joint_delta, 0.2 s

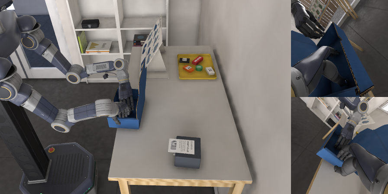R joints -2 37 24 86 31 -112 -83, 517 -190 886, 16 5 -99, 24 97 9, 30, tips 15 24 124, 21 70 125, 4 69 124, -12 70 121, -27 72 109. L joints -11 42 -4 60 39 -86 -86, 555 -19 815, 22 -6 -97, 15 99 -2, 96, tips 15 12 122, 21 -102 125, 4 -107 125, -13 -107 122, -28 -104 102. Torso joints 549. Base. Camera 600 -1073 1768, 4 76 -65, 99 -10 -5

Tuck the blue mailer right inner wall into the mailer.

R501491498486494514490501t500500500i500501500m500501501r500500500l500500500 L499498499482496509493490t503496501i502512503m500500500r500500500l500500500 T499 B500500500
